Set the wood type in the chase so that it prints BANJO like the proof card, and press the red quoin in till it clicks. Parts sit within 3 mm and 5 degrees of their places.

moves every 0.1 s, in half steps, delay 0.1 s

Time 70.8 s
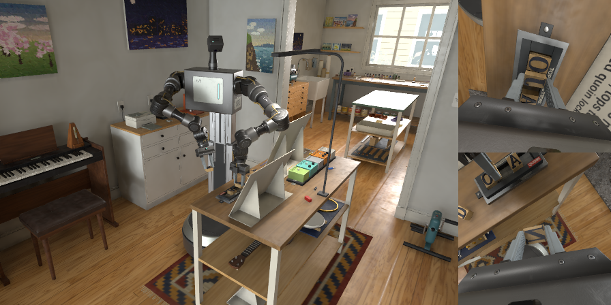C522 R470701676526588459416500446041e396611697 L515714647499600498579500439041e569619658

L500512500
L500514500
L500514500
L500514500
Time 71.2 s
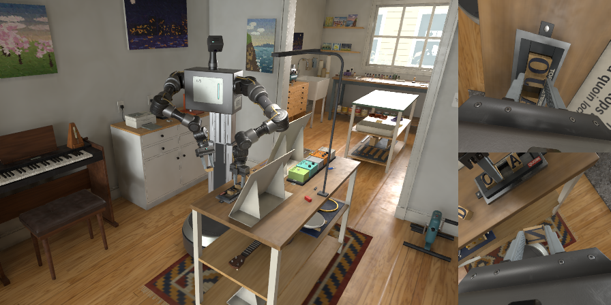C522 R470701676526588459416500446041e396611697 L515716647499600498579500439041e569620658

L500512500
L500510500
hold
hold
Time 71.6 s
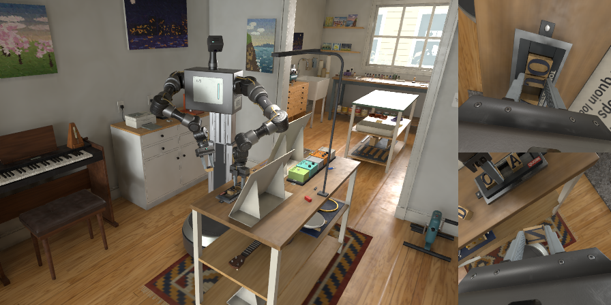C522 R470701676526588459416500446041e396611697 L515718647499600498579500439041e569621658

L500504500500500500517
hold
hold
hold
hold
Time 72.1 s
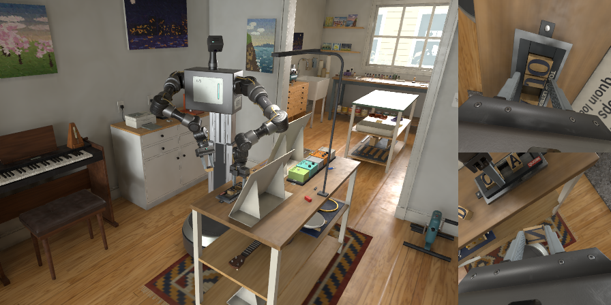C522 R470702676526588459416500446041e396611697 L515718647499600498579500439058e568621658

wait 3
L500484500
L500466500500502500500
L507442498498508499500
L513430497497518497500e519448491
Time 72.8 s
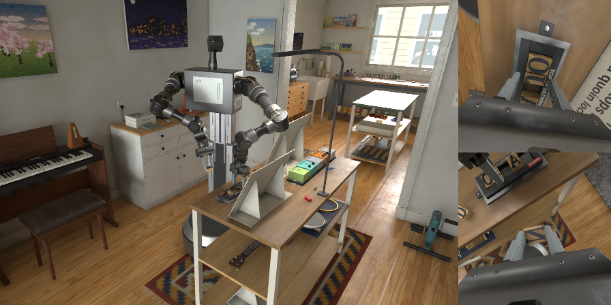C522 R470702676526588459416500446041e396611697 L515714647499600498579500439058e569619658

L521436493493528496500
L525454492491536495500
L527466493489538495500
L527466491489540495500e522458502
